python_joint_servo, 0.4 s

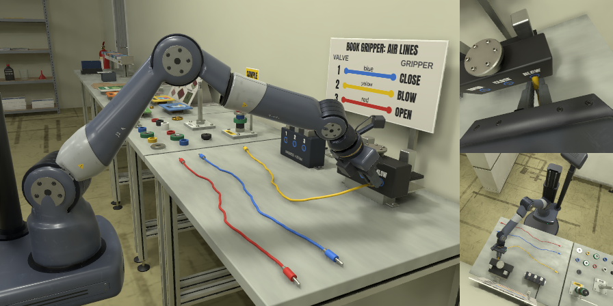R joints 21 51 56 26 35 -37, 750 -204 69, 68 1 -73, 1 -100 -1, 12. Torso joints 350. Base. Camera 70 -842 411, 40 86 -30, 91 -42 0
arm.servo_j([0.366, 0.887, 0.975, 0.452, 0.620, -0.651])
arm.gripper.move(0.012)
torso.move(0.350)
base.move(0.000, 0.000, 0.000)

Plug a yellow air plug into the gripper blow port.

arm.servo_j([0.360, 0.911, 0.936, 0.448, 0.618, -0.640])
arm.gripper.move(0.000)
